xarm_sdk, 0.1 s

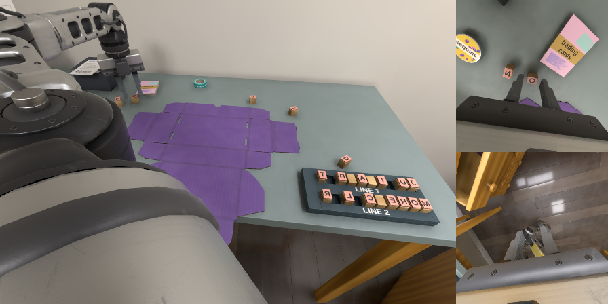R 271 -370 113, 0 0 -100, -68 -74 0, 34. L 192 736 36, 0 0 -100, 98 -20 0, 34. Base. Head 54 46. Camera 87 65 385, 41 57 -72, 81 -58 0
right.set_servo_cartesian([270.6, -369.8, 112.6, 179.9, 0.0, -42.7])
right.set_gripper_position(261)
left.set_servo_cartesian([192.5, 735.6, 36.0, 179.8, 0.2, 78.5])
left.set_gripper_position(261)
base.move(0.0, 0.0, 0.0)
head.move(54.3, 45.8)

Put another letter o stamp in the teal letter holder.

right.set_servo_cartesian([270.5, -369.9, 112.6, 179.9, 0.0, -42.7])
left.set_servo_cartesian([192.6, 735.5, 26.1, 179.8, 0.2, 78.5])
base.move(0.2, -0.1, 0.0)
